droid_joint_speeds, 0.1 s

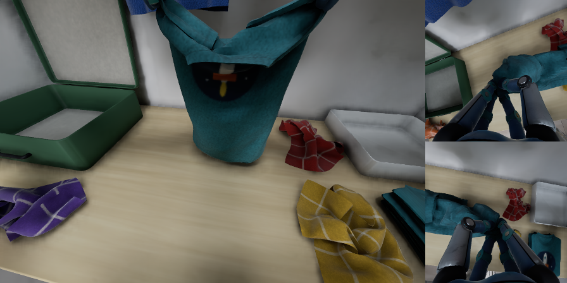R joints 94 51 -70 127 -107 97 50, 426 -143 1168, 52 -9 -85, -63 -72 -31, 5, tips 0 -13 119, 11 0 129, 0 6 128, -1 0 126. L joints 89 45 -65 116 -112 89 14, 472 89 1168, 52 -9 -85, 20 -95 22, 3, tips 0 12 118, 5 0 127, 0 -4 127, -5 0 122. Torso joints 543. Base. Head 0 40. Camera 161 0 1147, 77 0 -64, 0 -100 0

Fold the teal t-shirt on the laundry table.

[0.18, 0.03, -0.03, -0.05, -0.32, 0.10, -0.10, 1.00, 0.000, 0.000, 0.000, 0.000, 0.000, 0.000, 0.000, 0.000, 0.000, 0.000, 0.000, 0.000, 0.12, 0.04, 0.02, -0.02, -0.35, -0.08, -0.02, 1.00, 0.000, 0.000, 0.000, 0.000, 0.000, 0.000, 0.000, 0.000, 0.000, 0.000, 0.000, 0.000, 0.000, 0.000, 0.000, 0.00, 0.00, 0.00]
